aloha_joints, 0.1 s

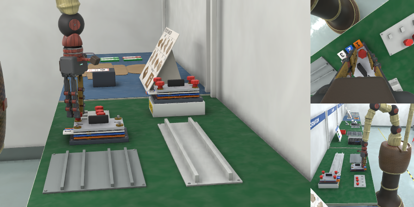R joints -15 18 50 105 -3 6 -133, 412 100 888, 1 0 -100, 50 87 0, 37. Torso joints 383. Base. Camera 469 -1563 1277, 12 97 -22, 99 -12 -2
[-0.257, 0.323, 0.866, 1.827, -0.047, 0.113, -2.315, 0.28, 0.383, 0.000, 0.000, 0.000]

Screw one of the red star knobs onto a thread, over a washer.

[-0.253, 0.344, 0.836, 1.842, -0.010, 0.104, -2.828, 0.14, 0.383, 0.000, 0.000, 0.000]
